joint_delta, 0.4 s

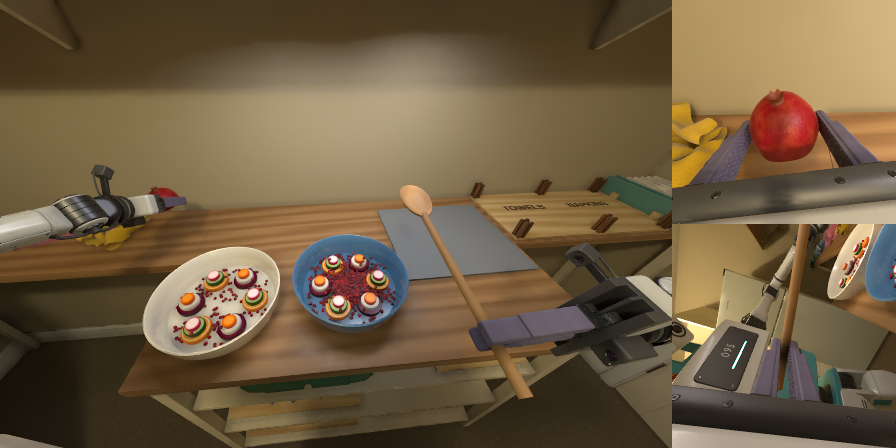R joints 53 66 -64 106 -15 76 -13, 320 -116 1078, -38 92 0, 15 6 -99, 11. L joints 74 87 -90 84 -142 21 66, 580 675 968, 82 34 -46, 42 -90 9, 90. Torso joints 356. Base. Head 15 38. Camera 154 22 1338, 76 20 -61, 26 -97 0

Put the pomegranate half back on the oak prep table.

R500500500500500501499489 L426441509392334476648496 B500500500 E499500
